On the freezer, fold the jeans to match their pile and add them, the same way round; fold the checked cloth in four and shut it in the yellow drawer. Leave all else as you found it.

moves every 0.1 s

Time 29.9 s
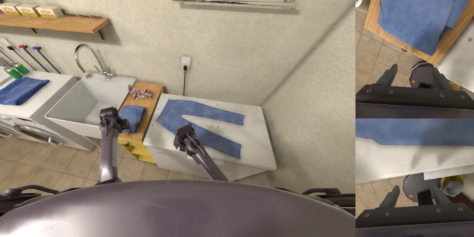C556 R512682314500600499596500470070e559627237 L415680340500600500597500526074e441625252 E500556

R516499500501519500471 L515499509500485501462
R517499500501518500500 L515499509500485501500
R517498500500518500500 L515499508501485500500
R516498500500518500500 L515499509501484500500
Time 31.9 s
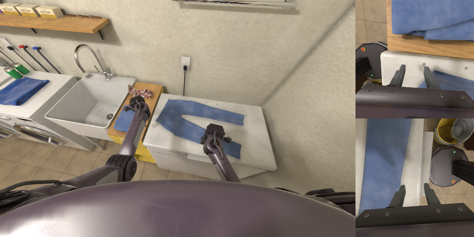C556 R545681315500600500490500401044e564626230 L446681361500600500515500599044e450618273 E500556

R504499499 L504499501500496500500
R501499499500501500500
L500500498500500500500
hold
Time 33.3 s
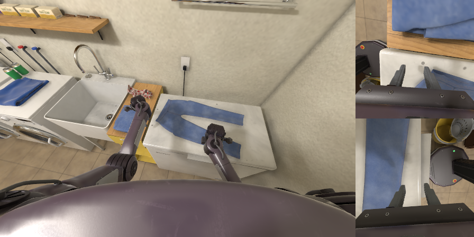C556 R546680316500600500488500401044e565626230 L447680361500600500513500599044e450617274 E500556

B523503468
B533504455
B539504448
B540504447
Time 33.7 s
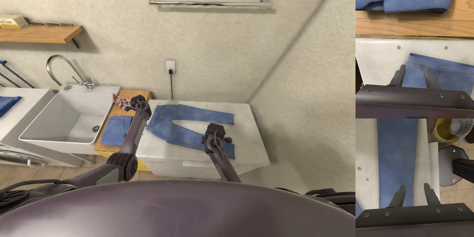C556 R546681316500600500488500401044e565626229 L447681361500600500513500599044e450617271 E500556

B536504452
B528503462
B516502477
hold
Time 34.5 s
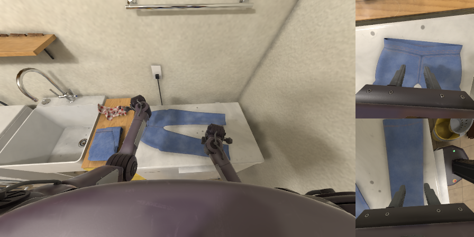C556 R546680316500600500488500401044e565626231 L447680361500600500513500599044e450618274 E500556

hold
hold
hold
hold
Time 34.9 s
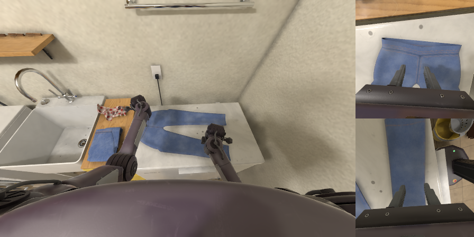C556 R545680315500600500488500401044e565626229 L447680361500600500513500599044e450617273 E500556

hold
R504500507 L500500501
R508502516 L501501505
R511503524 L502502507
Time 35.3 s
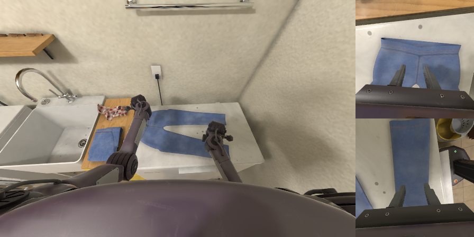C556 R548681320500600500488500401044e563627233 L447681362500600500513500599044e451617275 E500556

R514502528 L502503507
R516502529 L501503507
R516503529 L501502507
R515502530 L501502507
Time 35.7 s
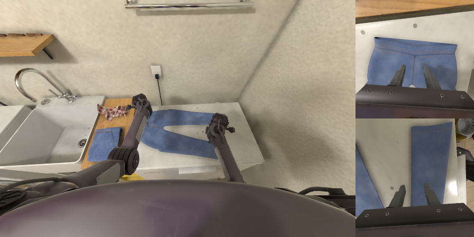C556 R555683333500600499488499401044e559627243 L448683366500600500513500599044e452614278 E500556

R515502530 L502503507
R516503530 L502502508
R516503530 L502502508
R515502530 L501502507
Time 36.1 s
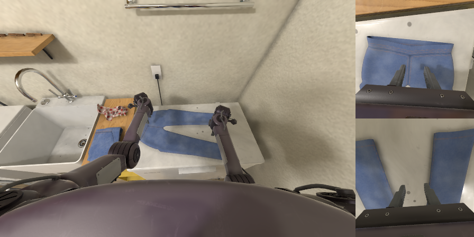C556 R561684347500600499488499401044e557624257 L449684370500600500513500599044e453611282 E500556

R515502530 L501502507
R516502530 L501502506
R516502530 L501502507
R516502529 L501503507
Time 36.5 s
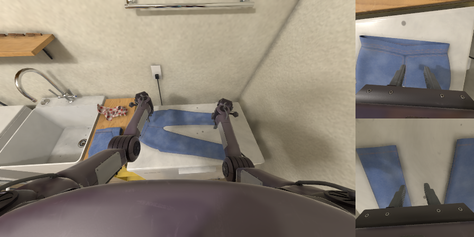C556 R568686361500600499488499401044e557619271 L449686373500600500513500599044e453607287 E500556

R515502528 L501502507
R512501522 L501501504
R508500515 L501500502
R504499506
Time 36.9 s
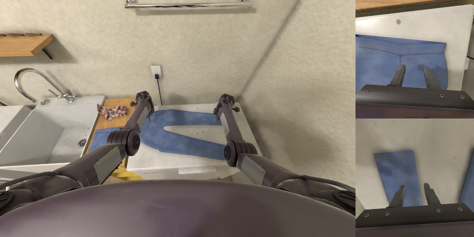C556 R573687370500600499488499401044e558611283 L450687376500600500513500599044e453603290 E500556

hold
hold
hold
hold
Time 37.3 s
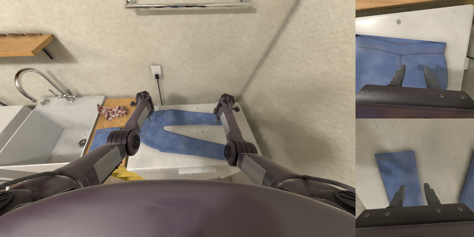C556 R573687370500600500488500401044e559611283 L450687376500600500513500599044e453603291 E500556

hold
L499498498
L498498497
hold
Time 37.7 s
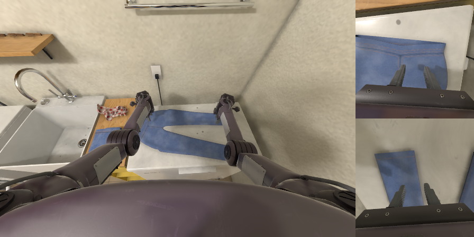C556 R573687370500600500488500401044e559611283 L449687376500600500513500599044e453603291 E500556

hold
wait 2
L500498498
R500498499e501500503 Le499500503
Re502504503
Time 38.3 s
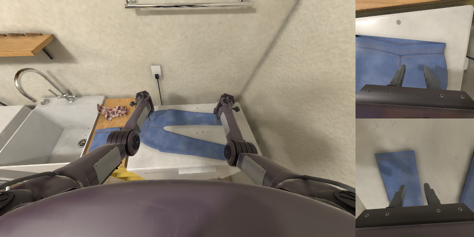C556 R573686370500600500488500401044e559611283 L450686376500600500513500599044e453603290 E500556

Re501506502 L499498497e500507501
Re501507502 Le500508501
R500498498e501509502 Le500510501
Re501511502 L499498498e499512501
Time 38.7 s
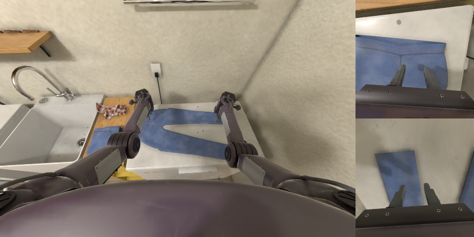C556 R573682370500600500488500401044e559612282 L450682376500600500513500599044e453605289 E500556

Re502513502 Le499513501
Re502515502 Le499515502
Re502516502 Le498517502
Re503517502 Le497518502
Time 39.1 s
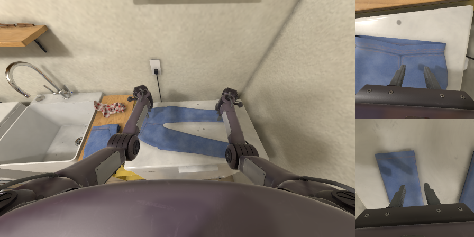C556 R573675370500600500488500401044e560612281 L449675376500600500513500599044e453606288 E500556

Re503517503 Le497518502
Re503517503 Le497518503
Re503517504 Le496517504
Re504517504 Le496517504
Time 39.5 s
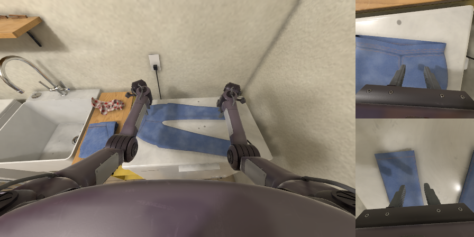C556 R573666370500600500488500401044e562612281 L449666376500600500513500599044e451607287 E500556

Re504517504 Le496517504
Re504516505 Le496516505
Re503516506 Le496516505
Re504516506 Le496516505
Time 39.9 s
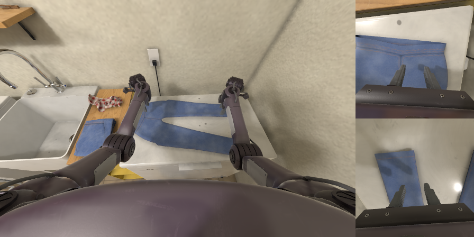C556 R573657370500600500488500401044e564612281 L449657376500600500513500599044e448607288 E500556

Re504516506 Le496515506
Re503515506 Le496515506
Re503515506 Le496515505
Re503514506 L500499499e497514506
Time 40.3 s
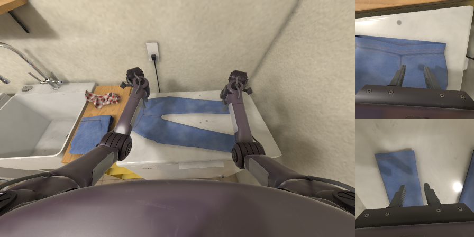C556 R573648370500600500488500401044e566611282 L449648376500600500513500599044e445606289 E500556

Re503514507 Le497513506
Re503514507 Le497513507
Re503511507 Le497511506
R499500499e502508506 Le499508505
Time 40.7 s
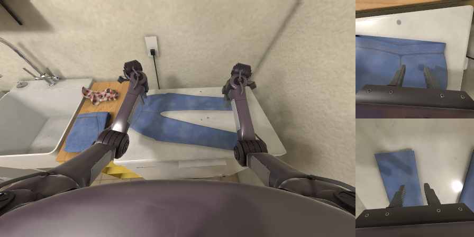C556 R573640370500600500488500401044e568609284 L450639376500600500513500599044e443604291 E500556

Re501506505 L499500499e500505504
R500500498e500505504 Le500504504
Re500503504
hold
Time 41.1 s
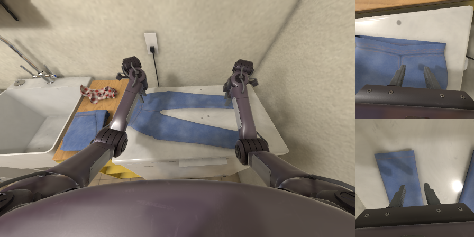C556 R573636370500600500488500401044e569608285 L449635376500600500513500599044e442603291 E500556

L500500498
hold
hold
hold
R500500505 L501500505
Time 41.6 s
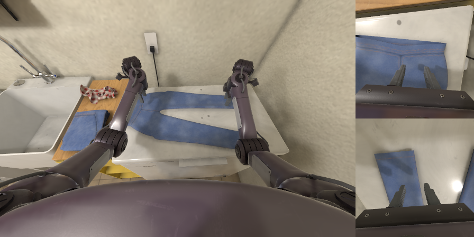C556 R573636371500600500488500401044e569608285 L449636376500600500513500599044e442603291 E500556

R501501512 L502501513
R503501519 L502502520
R504503524 L502503524
R503503526 L503503526
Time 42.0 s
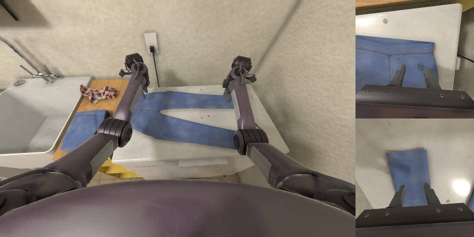C556 R575637380500600499488499401044e566602291 L450637386500600499513501599044e447596297 E500556

R502504525501501500500 L503505525
R503507524 L503508522
R503510521 L503510518
R501510514 L502510511
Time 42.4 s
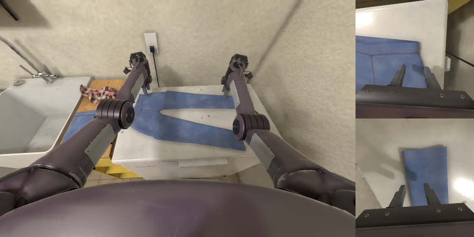C556 R576641390500600500487500401044e564591300 L452641396500600499513501599044e452580306 E500556

R500509507 L502508504
R500505501 L500504499
hold
L499498495
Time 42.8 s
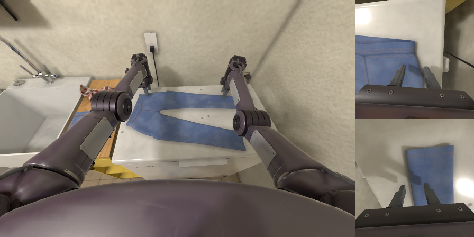C556 R576643392500600500487500401044e563588302 L452643397500600500513500599044e452573308 E500556

hold
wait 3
R499498497
R499498496
hold
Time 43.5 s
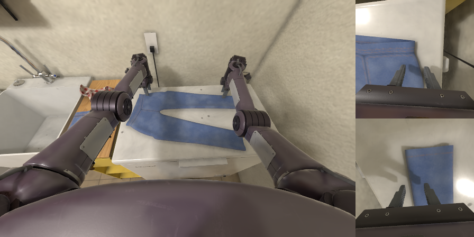C556 R576643392500600500487500401044e563589302 L452643397500600500513500599044e452573308 E500556

hold
hold
R500498498 Le499505499
R500497498
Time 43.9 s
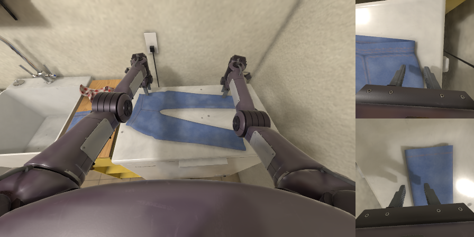C556 R576642392500600500487500401044e563588302 L452643397500600500513500599044e452574308 E500556

Re501501504 L499498495e500510500
Re501506504 Le501513500
Re502510504 Le501515500
Re502509504 Le500513501
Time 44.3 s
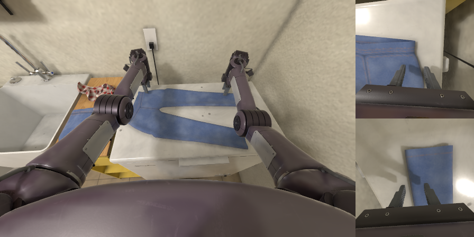C556 R576636392500600500487500401044e564587302 L452637397500600500513500599044e452575307 E500556

Re501509504 Le500512502
R500499497e501507505 Le500509502
Re500504504 L499499496e500505502
R499500498
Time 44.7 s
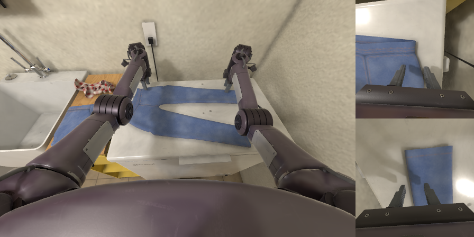C556 R576630392500600500487500401044e564587302 L453631397500600500513500599044e452576307 E500556

hold
R499499498
hold
hold
hold
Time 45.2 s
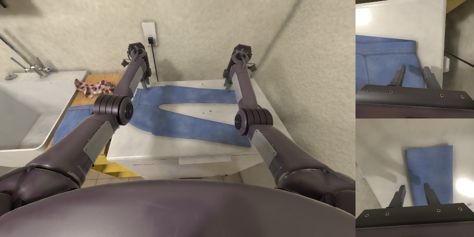C556 R576631392500600500487500401044e564587303 L452631397500600500513500599044e452576307 E500556

R500506494500499500500 L499506496
R499513491 L498512495
R499515493 L499514495
R499512497 L499512496
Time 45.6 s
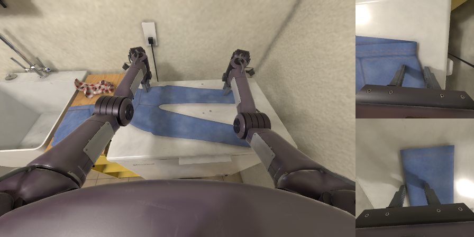C556 R576636390500600500488500401044e564590301 L452636397500600500513500599044e452577307 E500556

R500509498 L499508496
R500506498 L499507496
R500507498 L499508497
R500509498 L499509497
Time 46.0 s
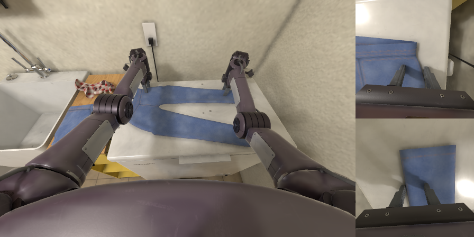C556 R576637391500600501488501401044e564590302 L452637398500600500513500599044e452576308 E500556

hold
hold
R500506498 L499506497
R500503498 L499503497
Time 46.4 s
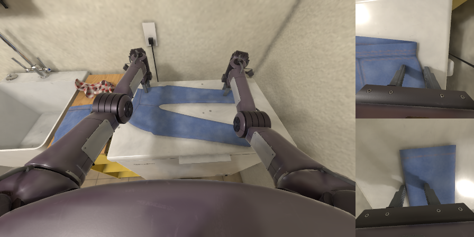C556 R576637391500600500488500401044e564589303 L452636398500600500512500599044e452575309 E500556

R500502498
hold
hold
R500502498500500500497 L499502496501500500497
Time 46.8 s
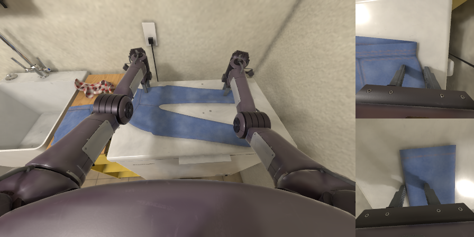C556 R576637390500600500488500401044e564590302 L452636397500600500513500599044e452575308 E500556

R500501498 L499502496501500500496
L499502497501500500508
L499502497500501500497
R500501498501500500497
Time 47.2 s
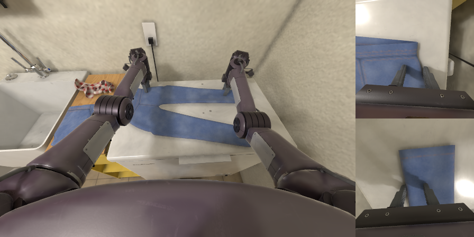C556 R576637390500600500488500401038e564590302 L452636397500600500513500599040e452577307 E500556

hold
R500501498500500500497 L499502497501500500508
L499502497501500500497
R500501499500500499497
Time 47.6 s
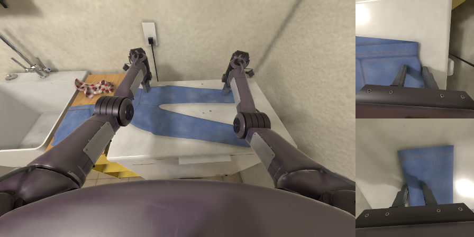C556 R576637390500600500488500401032e564590302 L452636397500600500513500599038e452577307 E500556

hold
R500501499500500500497 L499502497500500500497
hold
R500501498501500500497 L499502497500500500497
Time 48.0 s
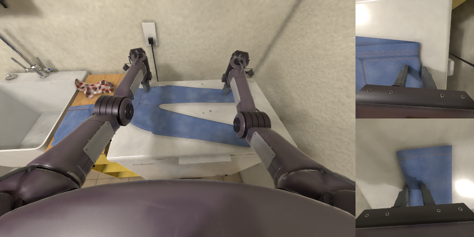C556 R575637390500600500488500401026e564589302 L452636397500600500513500599029e452577307 E500556

hold
R501501498500500500497 L499502497501500500497
hold
R500501499500501500497 L499502498500500500497
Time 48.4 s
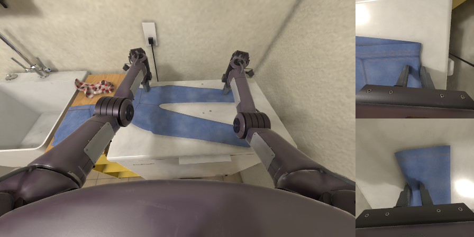C556 R576637390500600500488500401021e564590302 L452636397500600500513500599023e452578307 E500556

hold
R500501499500500500497 L499502497501500500497
hold
R501501498500500499497 L499502497500500500497
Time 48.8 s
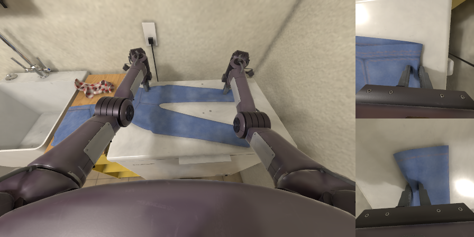C556 R575637390499600500488500401015e564590302 L452636397500600501513499599018e452578307 E500556

hold
R500501499500500500497 L499502497500500500497
hold
R500501498501500500497 L499502497500500500497
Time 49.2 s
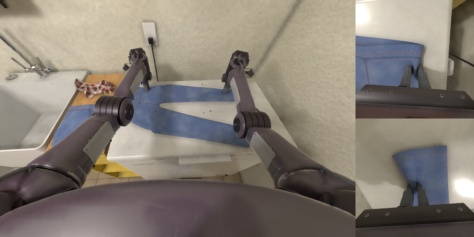C556 R575637390500600500488500401009e564589302 L452636397500600500513500599012e452577307 E500556

R501501498
R501501498500500500497 L499502497501500500497
hold
L499502497500500500497
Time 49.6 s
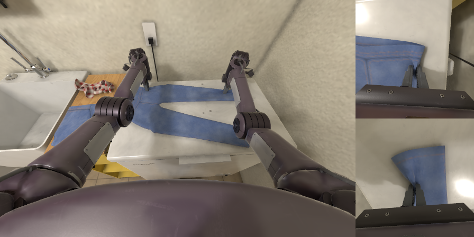C556 R576637390499600500488500401004e564590302 L452636397500600501513499599005e452578307 E500556

hold
hold
R501496499502500499497 L498496497501500500497
R501490498504500499500 L498490496503500500500
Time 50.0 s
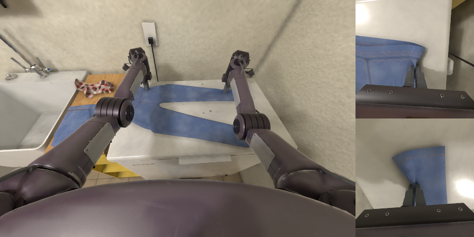C556 R576636390500600502488502401004e564591301 L452635397501600501513499599004e452578306 E500556

R500482495507500499500 L498483493505500500500
R499477492508500499504 L497478490505500500504
R499476490509501499500 L497476489506500500500
R499478490509501498500 L497478490506500499500
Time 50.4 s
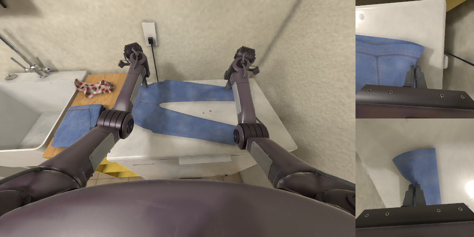C556 R575626387501599515487515402004e566598295 L452626393501599510513490599004e450589302 E500556

R499480488508500498500 L497481489506500499500
R498481487508500499500 L497482489506499499500
R498482485508500499500 L497483488506499499500
R498483483507500499500 L497484487506500500500
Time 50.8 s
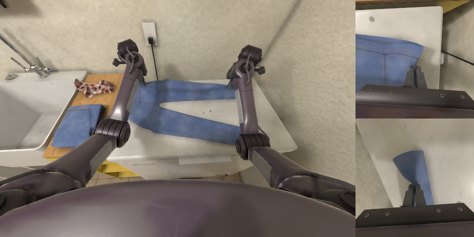C556 R575618381503596527488527404004e569605288 L451619389503598519512481597004e445596297 E500556

R497485482507500499500 L497486486506500500500
R496486481507500499500 L497487486506500499500
R497487480507500499500 L497488486507500499500
R497488480507500499500e503514484 L498489485506500499500
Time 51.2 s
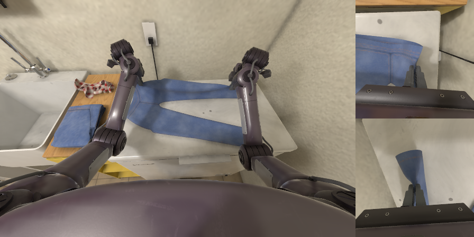C556 R573612373504593537488537408004e572611281 L450613383504596529512471595004e441602292 E500556

R497490479507500499500 L498490485506500499500
R497491478506500499500 L497491485506500499500
R497493478506500499500 L497493484505500500500
R497496477506500499500 L497496484505500500500
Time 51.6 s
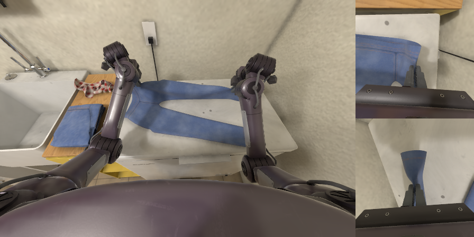C556 R572609364506589546489546412004e574616273 L449610377505593537512463592004e436607287 E500556

R497498477504500499500 L497497484505500499500
R497499477503500500500 L496497484505500499500
R496500477503500500500 L496498484505500500500
R496500476503500499500 L497498484504500500500
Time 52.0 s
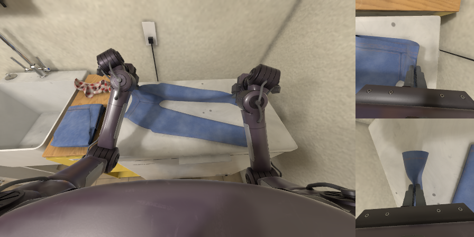C556 R570609354506586551489551415004e577620263 L448609370506590544512456589004e433612280 E500556

R497500476502500499500 L497498484504500499500
R497502476502500500500 L497499484504500499500e493506487
R497505477 L497501484503500500500e492506487
R497509478 L496503484502500500500
